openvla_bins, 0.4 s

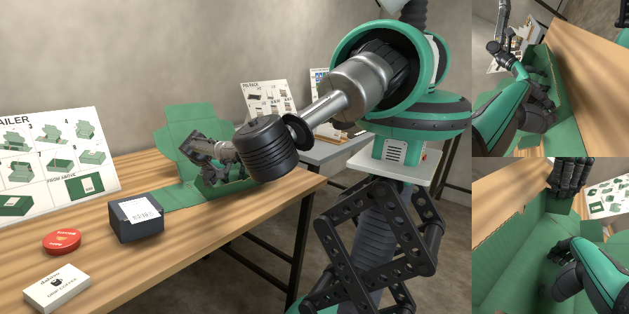R -9 81 1197, -7 93 37, -79 17 -59, 50, tips 15 15 124, 21 80 125, 4 79 125, -13 80 121, -28 82 110. L -87 85 1021, -30 71 64, -70 29 -65, 0, tips 15 -39 124, 21 -51 125, 2 -51 124, -13 -51 122, -28 -49 109. Base. Camera 1308, 6 -93 -36

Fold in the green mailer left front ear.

141 125 137 129 105 119 127 128 128 128 128 128 128 128 128 128 128 128 128 128 128 128 158 129 130 129 103 118 0 128 128 128 128 128 128 128 128 128 128 128 128 128 128 128 128 128 128
